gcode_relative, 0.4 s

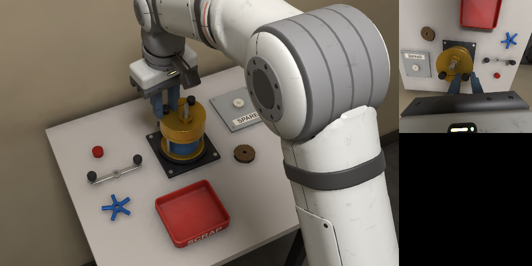R 647 -2 117, 0 0 -100, -19 98 0, 23. Camera 92 220 763, 56 -30 -77, -44 -90 3

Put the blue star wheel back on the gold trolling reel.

G91 G1 X0.1 Y0.0 Z5.8 A0.1 B0.0 C-0.4 S25.6
